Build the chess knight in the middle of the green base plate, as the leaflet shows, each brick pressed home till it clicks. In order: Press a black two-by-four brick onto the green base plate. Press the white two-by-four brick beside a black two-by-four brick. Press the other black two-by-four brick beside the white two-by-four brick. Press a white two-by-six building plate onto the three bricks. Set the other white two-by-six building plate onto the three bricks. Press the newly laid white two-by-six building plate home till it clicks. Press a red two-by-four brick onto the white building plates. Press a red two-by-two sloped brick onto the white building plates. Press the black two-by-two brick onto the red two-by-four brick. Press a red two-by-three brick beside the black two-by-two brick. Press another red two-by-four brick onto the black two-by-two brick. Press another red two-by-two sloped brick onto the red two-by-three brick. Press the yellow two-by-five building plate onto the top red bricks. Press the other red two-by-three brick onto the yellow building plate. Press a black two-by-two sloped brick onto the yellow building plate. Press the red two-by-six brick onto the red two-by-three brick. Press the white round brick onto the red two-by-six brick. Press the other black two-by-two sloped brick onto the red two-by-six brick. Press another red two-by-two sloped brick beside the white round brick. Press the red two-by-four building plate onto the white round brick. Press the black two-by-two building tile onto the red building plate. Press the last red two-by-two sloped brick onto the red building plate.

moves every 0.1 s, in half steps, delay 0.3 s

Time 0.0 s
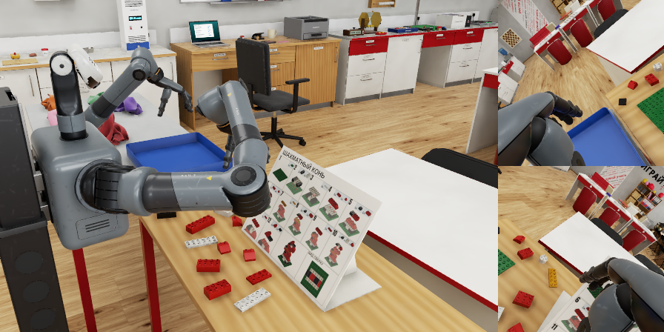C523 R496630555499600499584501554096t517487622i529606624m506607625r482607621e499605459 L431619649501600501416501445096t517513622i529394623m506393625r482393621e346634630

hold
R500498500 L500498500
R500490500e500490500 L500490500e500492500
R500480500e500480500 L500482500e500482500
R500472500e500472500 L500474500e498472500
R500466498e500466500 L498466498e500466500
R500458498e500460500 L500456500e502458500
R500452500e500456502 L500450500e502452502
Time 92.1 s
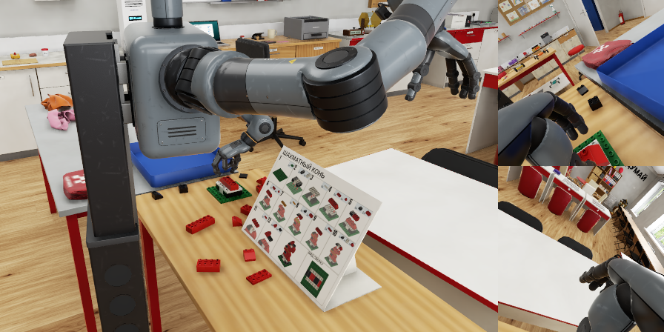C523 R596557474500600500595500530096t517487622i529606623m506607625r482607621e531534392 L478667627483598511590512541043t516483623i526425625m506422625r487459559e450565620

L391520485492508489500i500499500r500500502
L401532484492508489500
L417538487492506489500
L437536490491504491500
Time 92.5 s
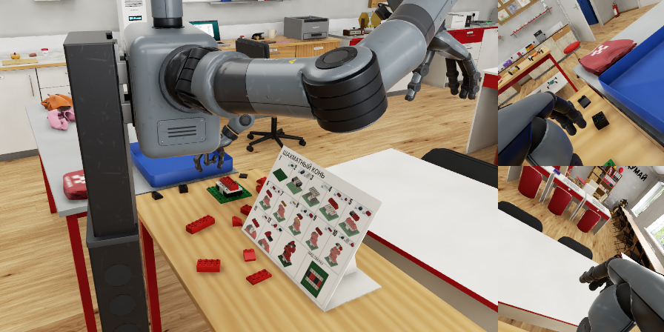C523 R595557474500600500595500530096t517487622i529606623m506607625r482607621e531534392 L458664624492599506593506537057t516490624i527417625m506416625r487460566e435550621

L459532493495502493500
L474526496498502498500
L488516496
hold
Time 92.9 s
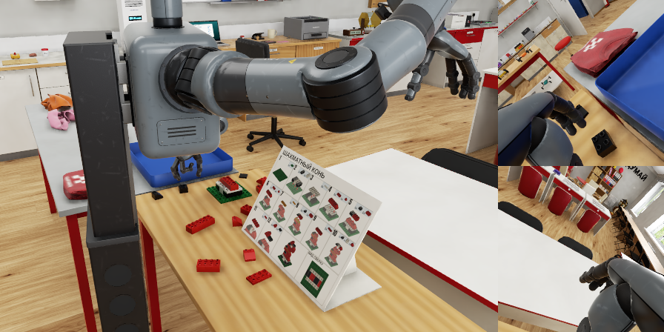C523 R596557474500600500595500530096t517487622i529606623m506607625r482607621e531534392 L442672621499600500595501533058t516490624i527416625m506416625r487460567e430548620

hold
hold
L499508506t501495500i500504500m500505500
L496518514
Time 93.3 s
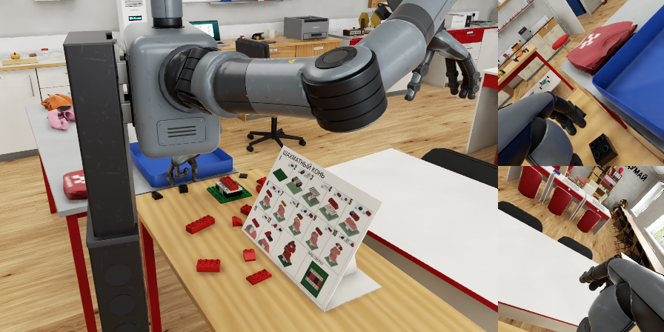C523 R596557474500600500595500530096t517487622i529606623m506607625r482607621e531534392 L440675620500600500595500532058t516490624i527416625m506416625r487460567e430550620

L494530513i500504500m500505500
L494536511t500496500i500505500m500505500
L497530506t500496500i500505500m500506500
L498520502t500496500i499506500m500505500
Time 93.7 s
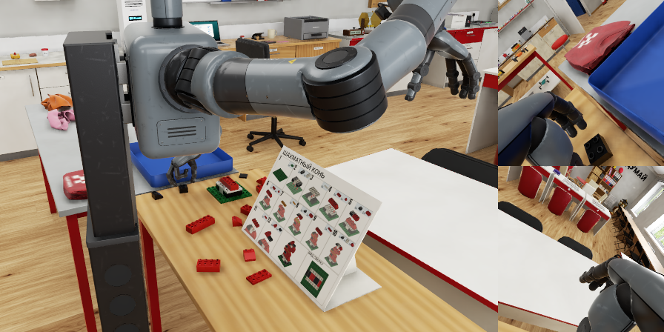C523 R596557474500600500595500530096t517487622i529606623m506607625r482607621e531534392 L439679622500600500595500532049t517486624i527420625m506421625r487460567e430553620

Lt500496500i499506500m500506500
L500502500t500496500i499506500m500506500
Lt500496500i499506500m500506500
Lt500495500i499506500m500506500
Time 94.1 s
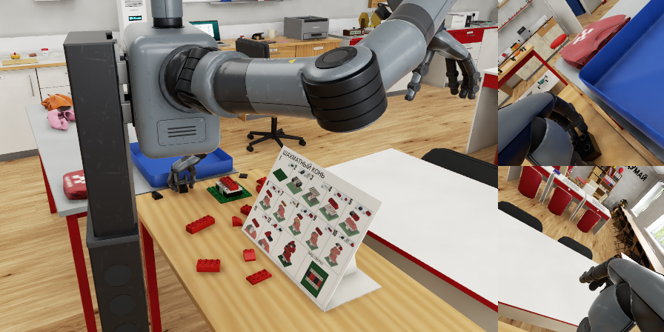C523 R596557474500600500595500530096t517487622i529606623m506607625r482607621e531534392 L438683623500600500595500532038t517482624i526427625m506428625r487460567e431558620

Lt500495500i499507500m500506500
Lt500499499i500502499m500501499
Lt501487497i500506498m500505497r500500499
L500498500t502475493i499511496m500510495r500500497
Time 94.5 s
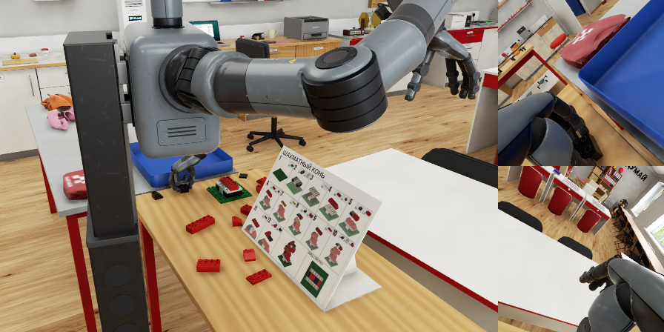C523 R596557474500600500595500530096t517487622i529606623m506607625r482607621e531534392 L439683623500600500595500532029t517479624i525433625m506434625r487460567e431558620

L500488500t503468489i499515495m500514494
L502476498t503469490i499516495r500500497
L512462498500498500500m500515494r500500497
L525454494500496500500r500500497
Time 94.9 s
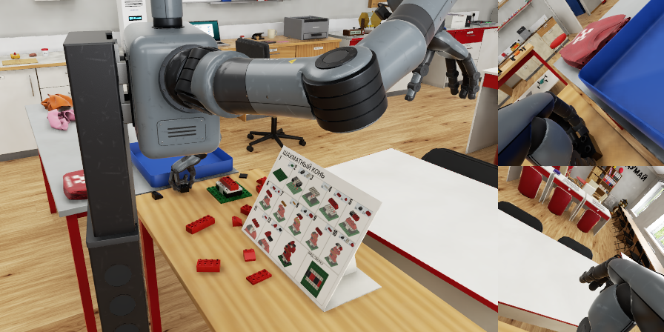C523 R596557474500600500595500530096t517487622i529606623m506607625r482607621e531534392 L439683623500600500595500532026t517476623i525434625m506434624r487460564e430557620

L546446489500492500500r500500497
L569442487500490500500
L590440482500488500500r500499497
L603444478498488500500
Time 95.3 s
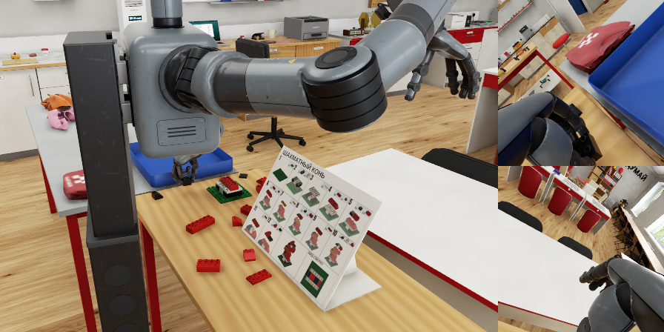C523 R596557474500600500595500530096t517487622i529606623m506607625r482607621e531534392 L444673622500600500594500535026t516477623i525434625m506435624r487460561e430550620

L613456477498488502500
L613472475500488502500r500499498
L603490478500490500500
L586508483500492500500
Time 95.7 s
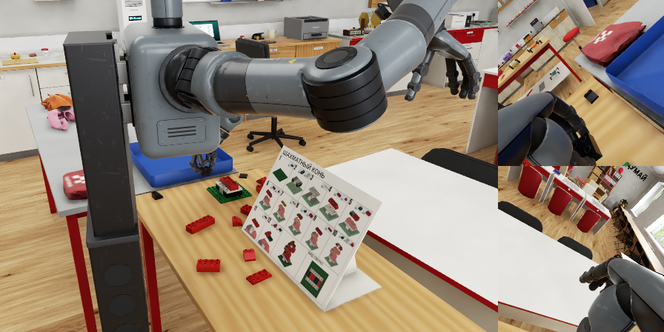C523 R596557474500600500595500530096t517487622i529606623m506607625r482607621e531534392 L462662618500600500591500542026t516477623i525434625m506435624r487459558e433547621

L556524489500494500500
L532532493
L512530498500498498500
L504520501
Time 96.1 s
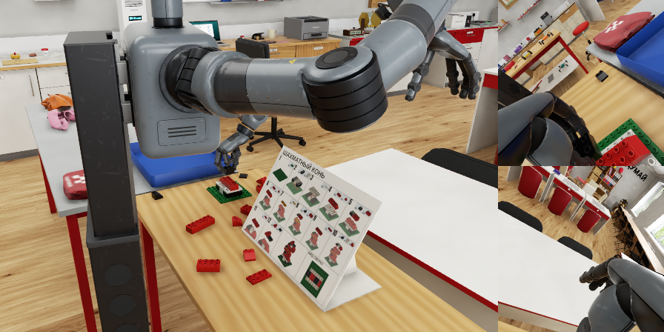C523 R596557474500600500595500530096t517487622i529606623m506607625r482607621e531534392 L484662614499600500587501549026t516477623i525434625m506435624r487458556e444559621

L498510500
hold
Lt505469489r500499500
L500500500
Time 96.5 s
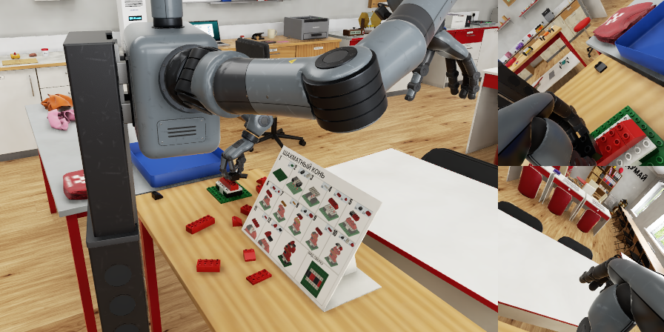C523 R596557474500600500595500530096t517487622i529606623m506607625r482607621e531534392 L486666614500600500587500550026t516477623i525434625m506435624r487458556e446563621

hold
L496506499502504500500
L494512497504506501500
L498512498502504500500
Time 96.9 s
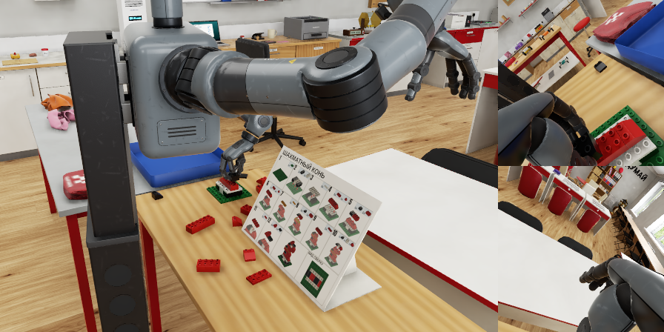C523 R596557474500600500595500530096t517487622i529606623m506607625r482607621e531534392 L485667613500600500587500550025t517476623i525434625m506435624r486457556e445563621

L500510500
L500508500
L500510498
L500512500
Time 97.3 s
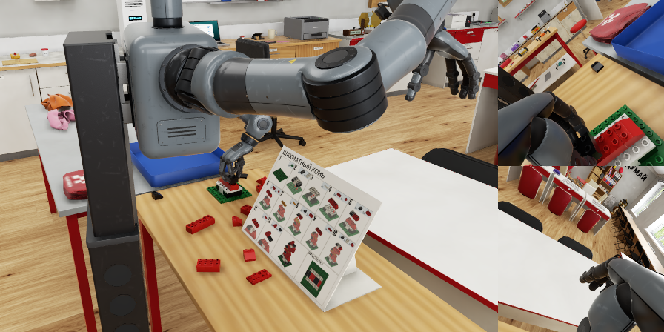C523 R596557474500600500595500530096t517487622i529606623m506607625r482607621e531534392 L485669613500600502588499547025t517476623i525434625m506435624r486457556e446564620

L500514500
L500518500
L500520500
Lt502470490
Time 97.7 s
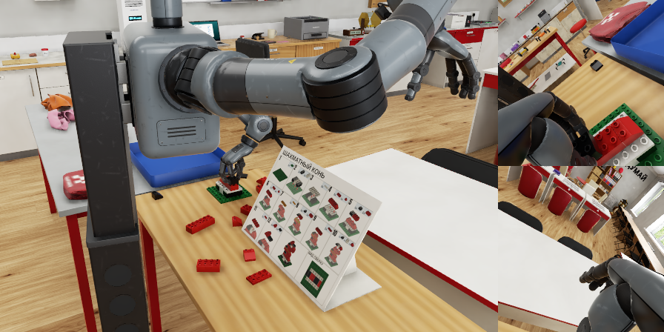C523 R595557474500600500595500530096t517487622i529606623m506607625r482607621e531534392 L485670613500600502588499547025t518476623i525434625m506435624r486457556e447565620

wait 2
L500508500
L500496500
L500492500
L500488500
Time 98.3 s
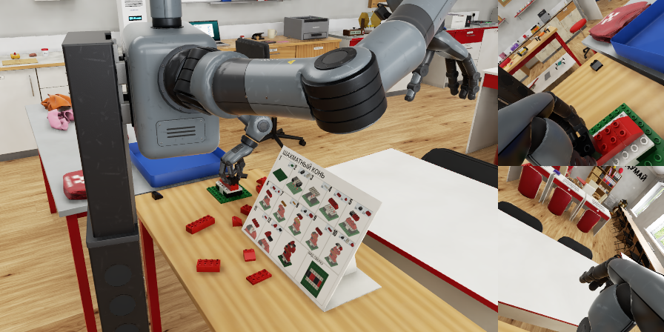C523 R595557474500600500595500530096t517487622i529606623m506607625r482607621e531534392 L485670613500600502588499547025t517476623i525434625m506435624r486457556e447565620

L498490498
hold
hold
hold
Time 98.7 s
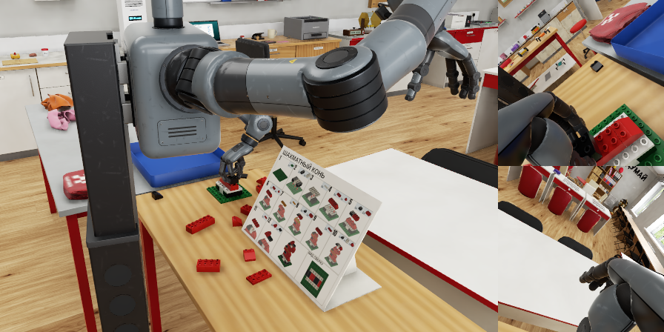C523 R596557474500600500595500530096t517487622i529606623m506607625r482607621e531534392 L485668613500600502588499547025t516476623i525434625m506435624r486457556e446563620

hold
hold
L500500500
L500502500500500502500
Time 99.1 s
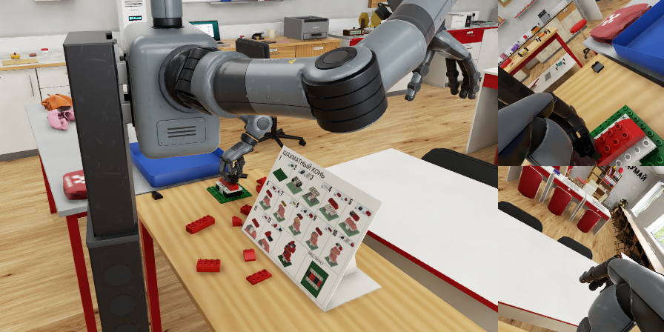C523 R596557474500600500595500530096t517487622i529606623m506607625r482607621e531534392 L485668613500600502588499547025t516476623i525434625m506435624r486457556e446563620

L502504500
L502508500t505470490
L500510500
L498510500
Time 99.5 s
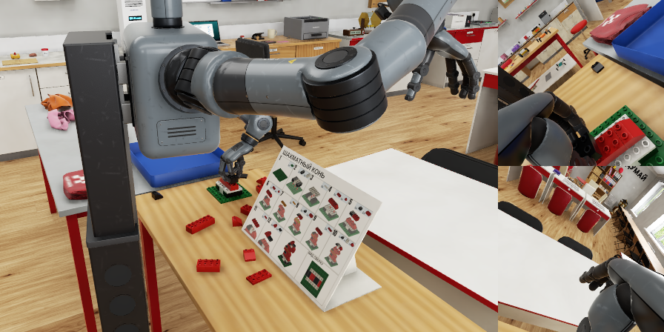C523 R596557474500600500595500530096t517487622i529606623m506607625r482607621e531534392 L485669613499600501588500547025t516476623i525434625m506435624r486457556e446564620

L500510500
L500512500
L500514500
L500516500
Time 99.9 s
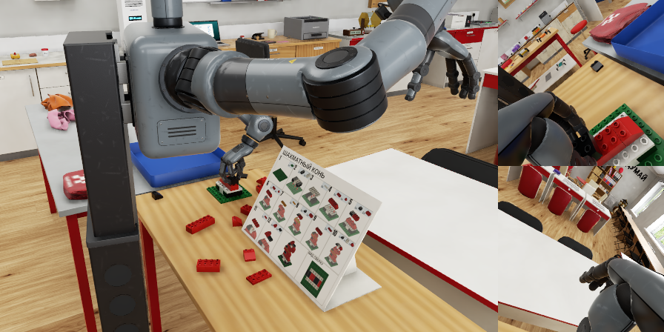C523 R596557474500600500595500530096t517487622i529606623m506607625r482607621e531534392 L485670613499600501588500547025t517476623i525434625m506435624r486457556e447565620

hold
Lt503469490
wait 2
L500506500
L498498500
L498492500
L500490500
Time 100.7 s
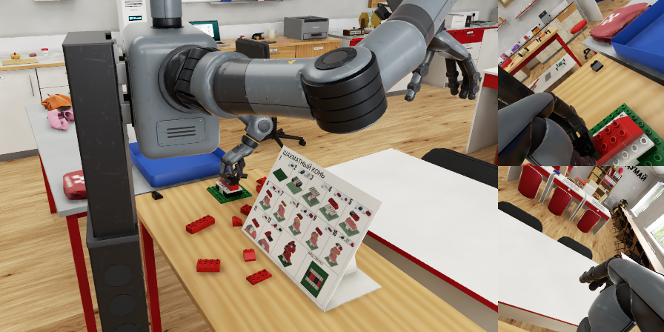C523 R595557474500600500595500530096t517487622i529606623m506607625r482607621e531534392 L485670613499600502588500547025t517476623i525434625m506435624r486457556e447565620

L500492500
L500496498
hold
hold
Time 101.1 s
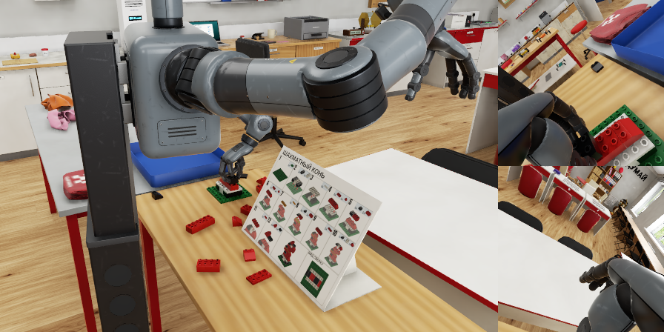C523 R596557474500600500595500530096t517487622i529606623m506607625r482607621e531534392 L485669613499600501588500547026t517476623i525434625m506435624r486457556e446564620

L500502500500502500500
L498502498500504500500
L498504498
L500506498
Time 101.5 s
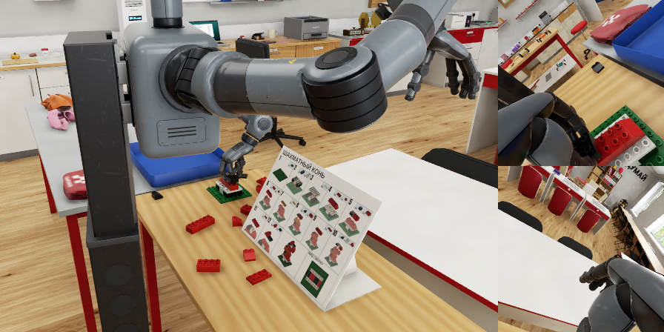C523 R596557474500600500595500530096t517487622i529606623m506607625r482607621e531534392 L485668613499600501588500547026t517476623i525434625m506435624r486457556e446564620

L500508500
L500508500
L500510502
L500510500
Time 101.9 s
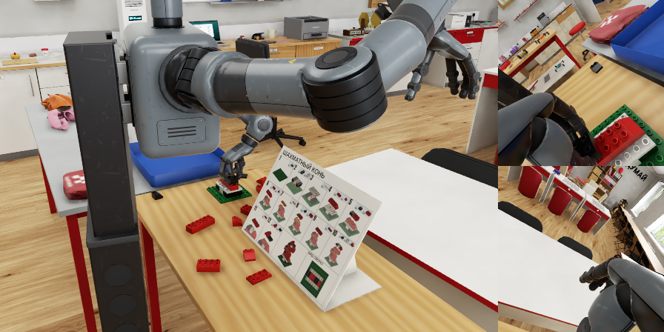C523 R596557474500600500595500530096t517487622i529606623m506607625r482607621e531534392 L485669613499600501589500545026t517476623i525434625m506435624r486457556e447565620

L500512500
hold
L500510502
hold
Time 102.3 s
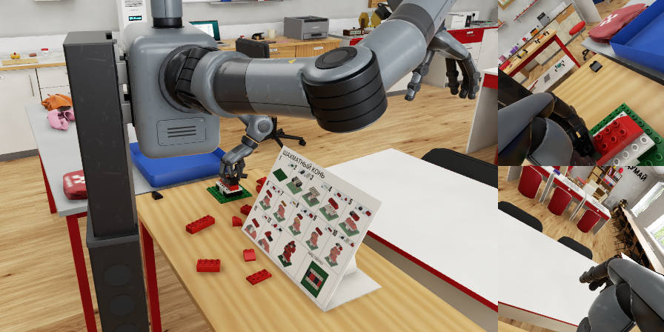C523 R595557474500600500595500530096t517487622i529606623m506607625r482607621e531534392 L485671613499600502589500546025t517476623i525434625m506435624r486457556e447566620

hold
L502512500
L502514500
L502514502
hold
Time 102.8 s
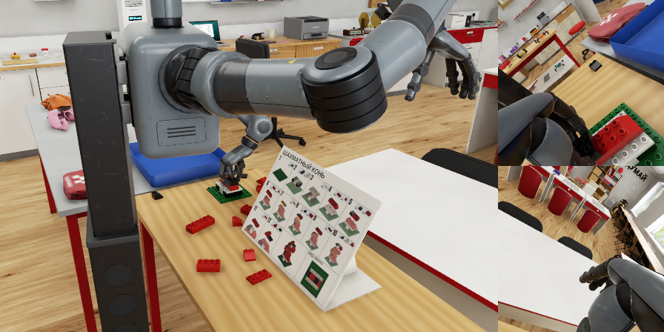C523 R595557474500600500595500530096t517487622i529606623m506607625r482607621e531534392 L485671613499600502589500546025t517476623i525434625m506435624r486457556e447566620

hold
L500508500t502484496i499508498m500508497
L498502500t500501500i500501500m500501500
L500502500i500499500m500499500
L500500500t500501500i500498500m500498500
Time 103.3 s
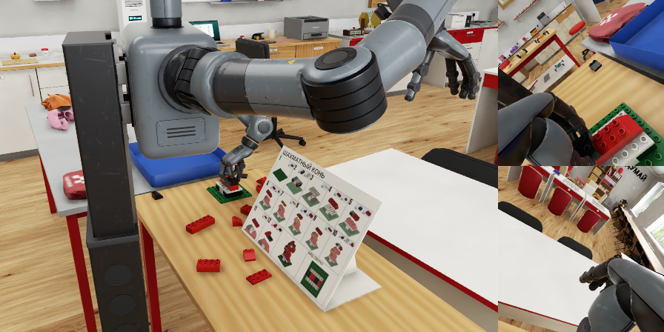C523 R595557474500600500595500530096t517487622i529606623m506607625r482607621e531534392 L485671613499600502589500546026t517477623i525434625m506435624r486457556e447566620

L500488500t500501500i500498500m500498500
L500476500t500502500i500497500m500497500
L502464498t500507500i501492500m500492500r500502504
L503458492t500511500i501487500m500487500r500503506
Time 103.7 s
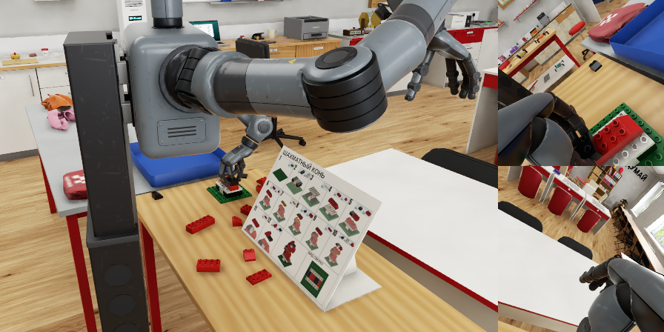C523 R596557474500600500595500530096t517487622i529606623m506607625r482607621e531534392 L485670613499600501589500545031t517479623i525432625m506432624r486457556e447565620

L512462474500494500500t500510500i501487500m500487500r500502507
L524472451500486500500r500501506
L535488431498478500500t500502500m500496500r500500504
L546504416498474500500
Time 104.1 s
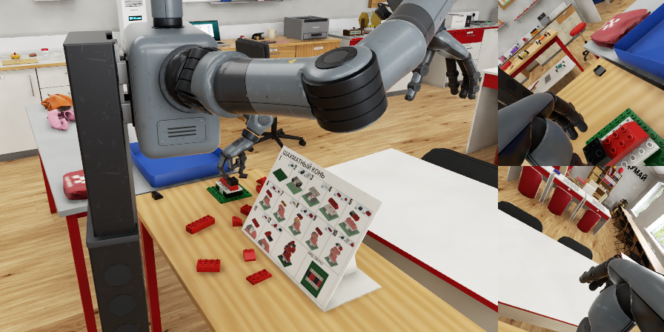C523 R596557474500600500595500530096t517487622i529606623m506607625r482607621e531534392 L486662610499600502588500547053t517489623i527419625m506420624r487460562e445560621

L550526413498472500500r500500501
L550542415498472500500r500500501
L540550429498476500500
L529546446498480498500
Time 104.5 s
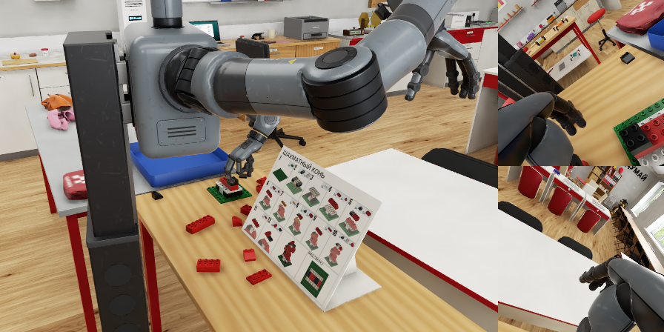C523 R596557474500600500595500530096t517487622i529606623m506607625r482607621e531534392 L495663594499600501578500562058t517491623i527416625m506416624r487460566e449566620

L516540466500486498500
L507530481500492498500
L503516492
hold
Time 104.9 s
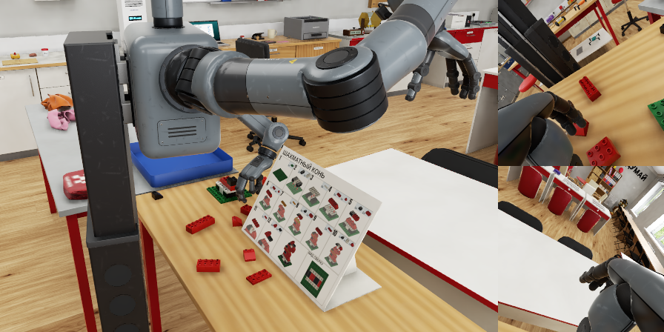C523 R596557474500600500595500530096t517487622i529606623m506607625r482607621e531534392 L502673581499600500568500573058t517491623i527416625m506416624r487460567e455577616

hold
L500500500
L500502502t500496500i500502500m500503500
L495510505t500494500i500505500m500505500
L490520511500498500500m500505500
L488530510t500495500i500505500m500505500
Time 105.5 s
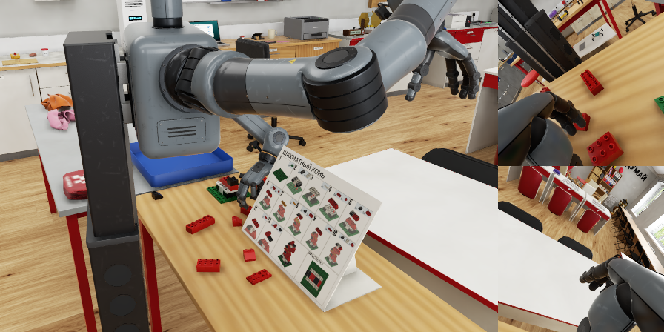C523 R596557474500600500595500530096t517487622i529606623m506607625r482607621e531534392 L502675581500600500567500574057t517490623i527416625m506417624r487460567e455578615

L491536509t500496500i500505500m500505500
L493530505t500496500i499505500m500505500
L497520504t500497500i499506500m500505500
L500510502t500496500i499506500m500505500
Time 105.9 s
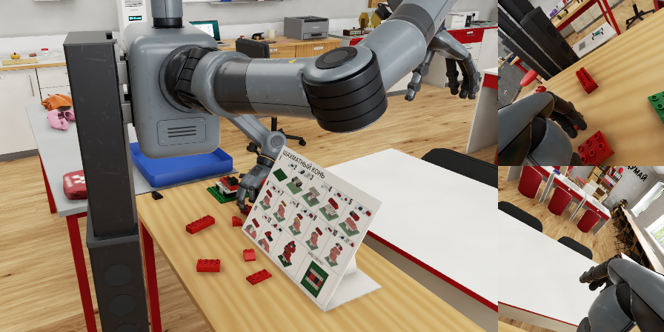C523 R596557474500600500595500530096t517487622i529606623m506607625r482607621e531534392 L500681583500600500566500575044t517484623i526423625m506423624r487460567e455581614

Li499506500m500505500
Lt500496500i499506500m500505500
Lt500496500i499506500m500505500
Lt500496500i499506500m500505500
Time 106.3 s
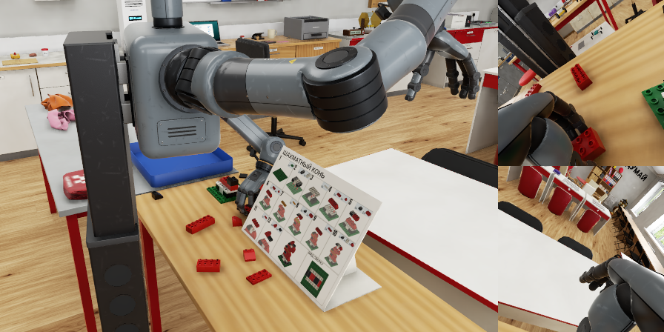C523 R596557474500600500595500530096t517487622i529606623m506607625r482607621e531534392 L500684583500600500566500575035t517480623i526429625m506429624r487460567e455582613

Lt500495499i500504499m500502499
Lt501483496i499508497m500506497r500500498
L500498500t503472491i499513495m500511495r500500497
L500488500t504469490i499515495m500513495
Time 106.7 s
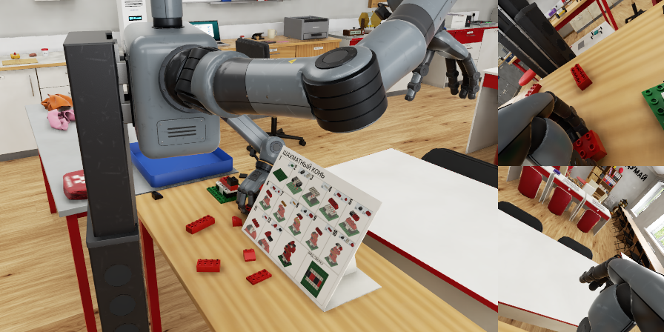C523 R596557474500600500595500530096t517487622i529606623m506607625r482607621e531534392 L500684583500600500566500575028t517479624i525434625m506433625r487460567e455582613

L498476500t504469490i499517495m500514495r500500497
L495464507500502500500m500515494r500500497
L491454519500506500500r500500497
L484442538500512500500r500500497
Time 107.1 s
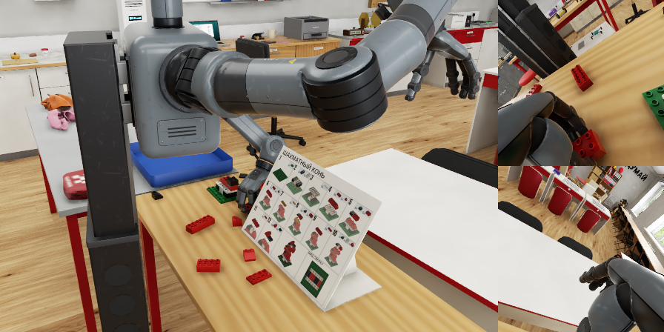C523 R596557474500600500595500530096t517487622i529606623m506607625r482607621e531534392 L500682583500600500566500575026t517476623i525434625m506434624r487460564e455581613

L475434555500518500500
L467430570500522502500r500499497
L459432581500522502500
L453446590500520502500
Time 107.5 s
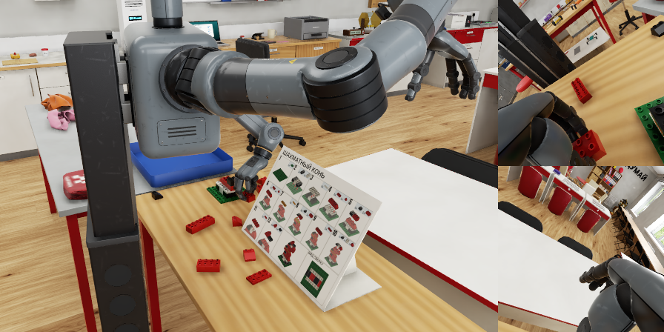C523 R596557474500600500595500530096t517487622i529606623m506607625r482607621e531534392 L497669591501600500572499569026t516476623i525435625m506434624r487460560e450571618

L451464593500520500500r500499499
L456486588500518500500
L462504575500514502500
L473520553500510502500
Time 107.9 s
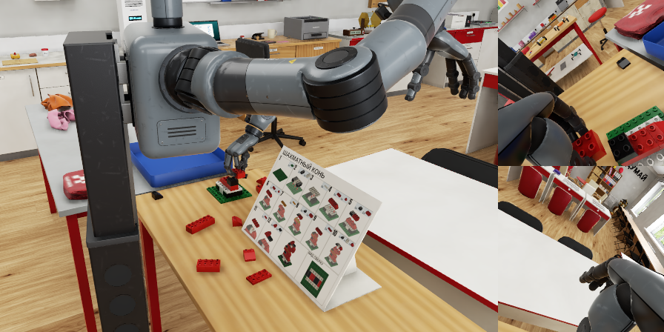C523 R596557474500600500595500530096t517487622i529606623m506607625r482607621e531534392 L487657609501600500583499556026t516476623i525435625m506434624r487459557e443557622

L485528532500506500500
L494526513502504500500
L497520504502502500500
hold
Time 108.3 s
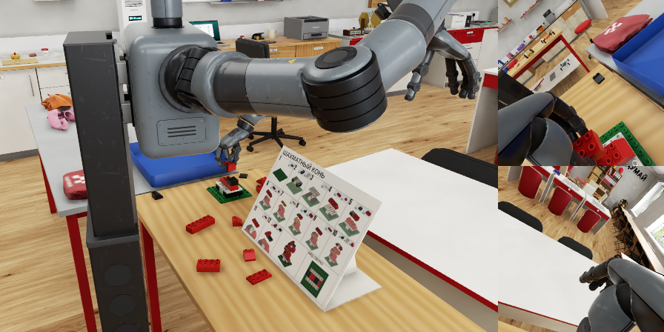C523 R596557474500600500595500530096t517487622i529606623m506607625r482607621e531534392 L481660622500600499587500550026t516476623i525435625m506434624r487458557e441557621

hold
L500500498
hold
L500502500
